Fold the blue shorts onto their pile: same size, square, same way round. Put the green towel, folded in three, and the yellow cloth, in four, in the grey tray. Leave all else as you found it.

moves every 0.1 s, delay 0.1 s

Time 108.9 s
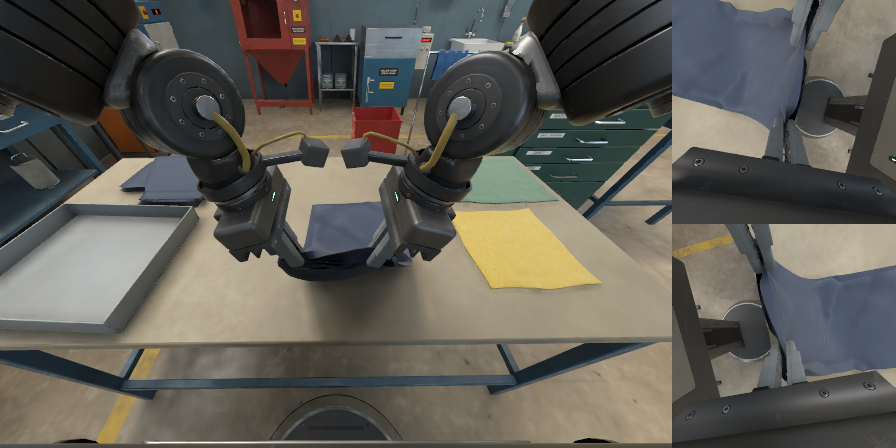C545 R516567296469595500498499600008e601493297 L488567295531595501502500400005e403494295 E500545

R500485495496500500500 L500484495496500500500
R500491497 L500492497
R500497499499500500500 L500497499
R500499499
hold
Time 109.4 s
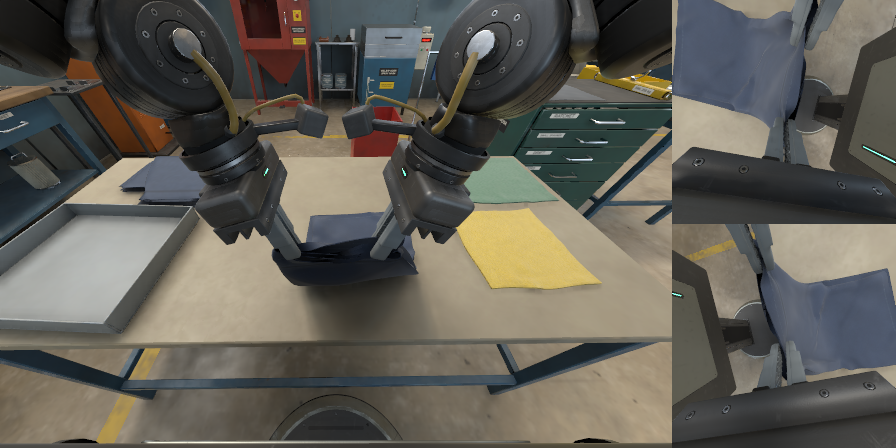C545 R516561294469595494498505600008e603491294 L489560293531595496502495400005e402492293 E500545

hold
R500500500
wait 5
R500499506499500500500 L500500505499500500500
R500499513 L499499512
R499499522498500500500 L499499521498500500500
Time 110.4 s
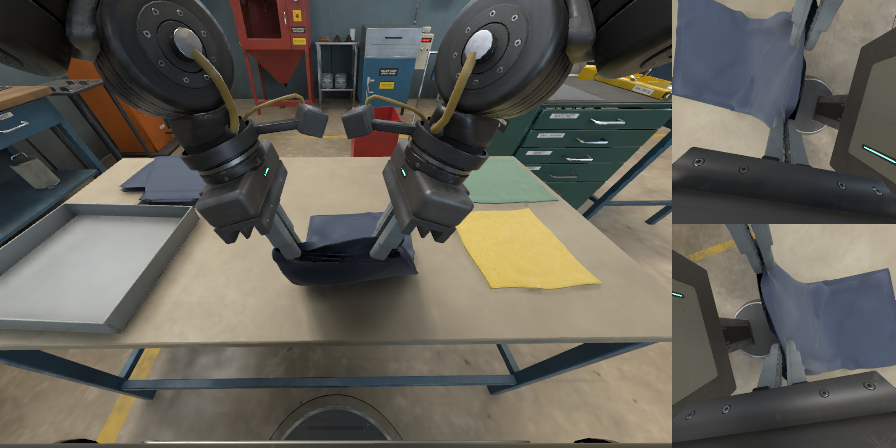C545 R516561295469595494498506600008e602492295 L488560294531595495502494400005e402493294 E500545

R499499527497499500500e495502505 L499499527498499500500
R499498530497499500500 L499499530497499500500
R499498530497499500500 L499498530497499500500
R499498530 L498498529497499500500
R499499530498500499500 L499499529e507500503
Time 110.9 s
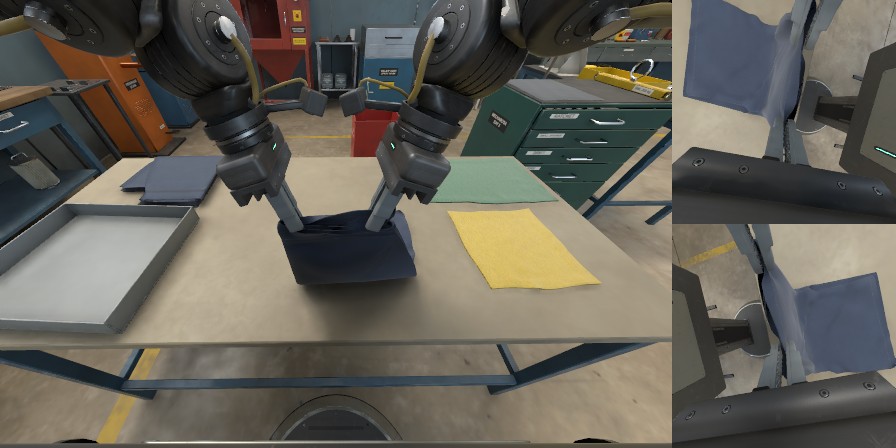C545 R515560309469594489497511599008e599494298 L488560308531595491503489401005e404496297 E500545

R499499530497500499500 L499500529498500500500e509500503
R499501529497500500500 L499501529498500500500e510501505
R499507527497500500500 L498507527497499500500
R499515525 L499514525497499500500
R499518524498499500500 L499518524497499500500
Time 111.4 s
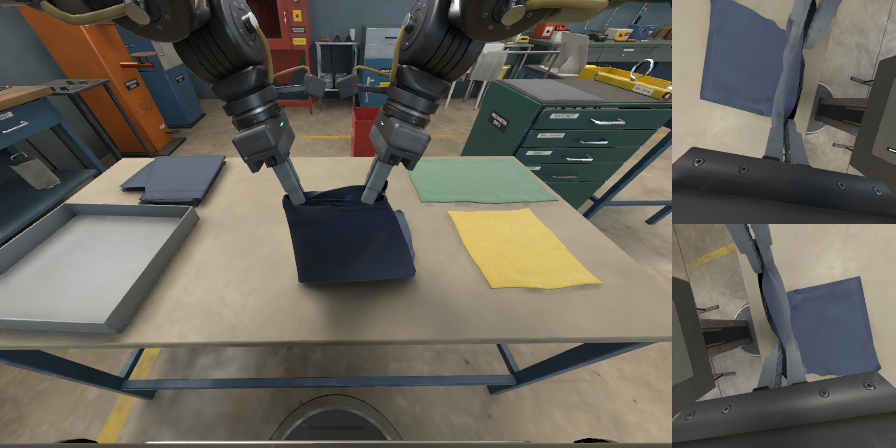C545 R514562323470594484496516599008e593496303 L487561322531594486504484401005e408497301 E500545

R499518524497499500500 L498518524498500500500
R499518524497500500500 L499518524498500500500
R499518524498500499500 L499518524498499500500
R499518525498500500500 L499518524497499500500
R499518524497500500500 L498518523
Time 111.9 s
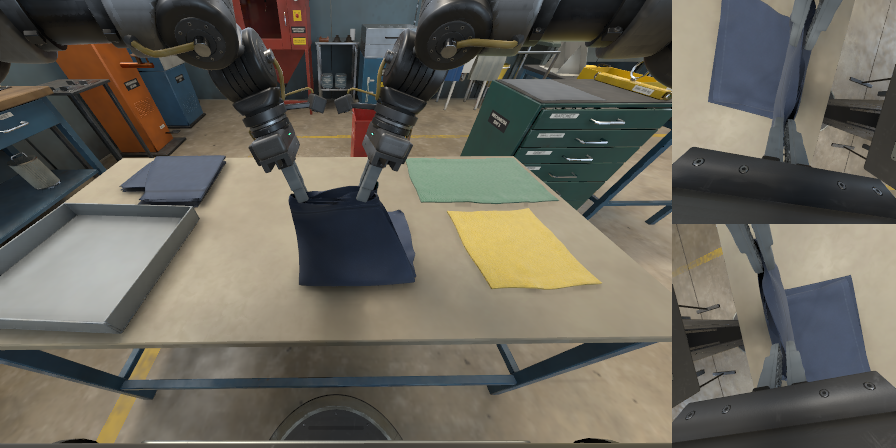C545 R514571335470593479495520598008e585502309 L486571334532593482505480402005e413503307 E500545

R499518524497500500500 L498518523498500500500
R499518524497500499500 L499518524498499500500
R499518525 L499518524497499500500
R499518524498500500500 L498518524497499500500
R499519523 L498519523
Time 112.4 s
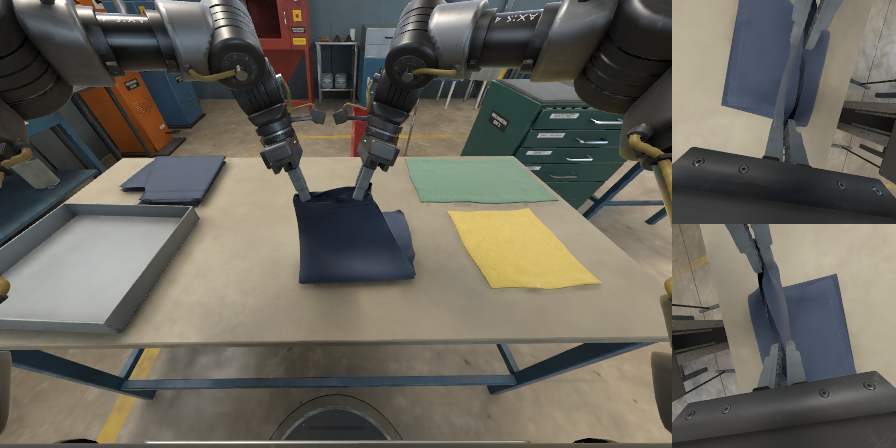C545 R513580348471592475495525597008e575508314 L486580346532592478505475403005e421509312 E500545

R499520522499500500500 L499520522
R499521522 L499521521500500500500
R498521522 L499522521
R499521521500500500500 L499522521
R499522521 L499521522500500500500
